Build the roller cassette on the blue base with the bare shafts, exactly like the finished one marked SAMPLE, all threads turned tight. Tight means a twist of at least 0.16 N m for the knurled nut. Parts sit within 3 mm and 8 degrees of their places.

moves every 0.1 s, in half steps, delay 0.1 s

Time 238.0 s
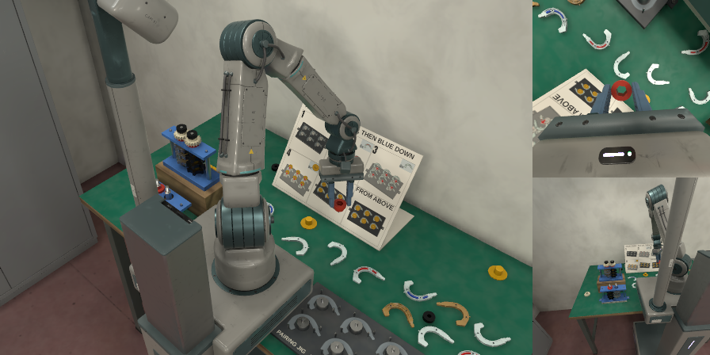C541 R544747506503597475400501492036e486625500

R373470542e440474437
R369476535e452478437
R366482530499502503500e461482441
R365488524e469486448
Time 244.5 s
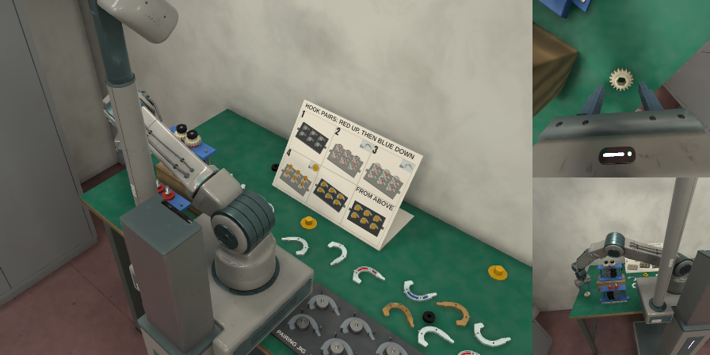C541 R392777581500600500400500502059e416673510

R499544498
R502554499500498500500
R501542502
R499524498
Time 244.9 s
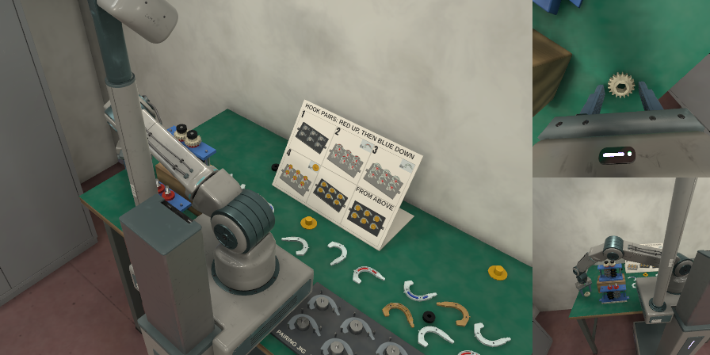C541 R392785581500600500400500501059e416677511

hold
R500500500
R502500499500500500460
R502500499500500500460
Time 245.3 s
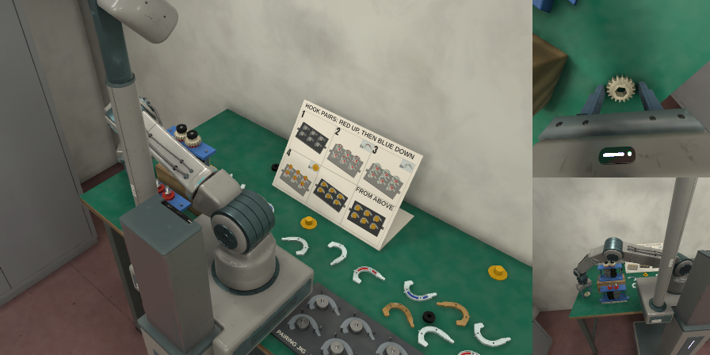C541 R392787581500600500400500501056e415679512

R500500500500500500460
R500500500500500500490
R500500500500500500490
R500500500500500500490
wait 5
R502502499
Re507496505
Re516490512
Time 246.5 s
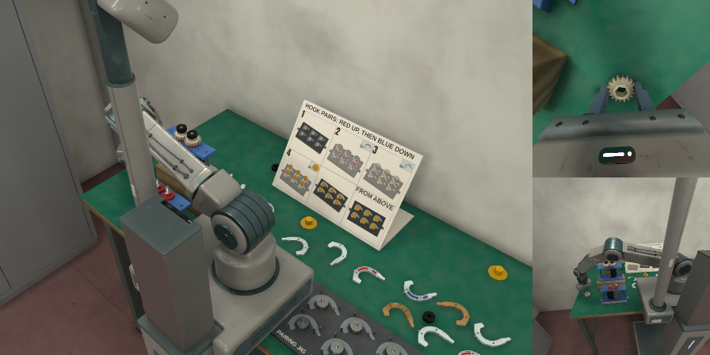C541 R392787581500600500400500501043e416679512

R502492499
R502470499
R503440494
R510410481
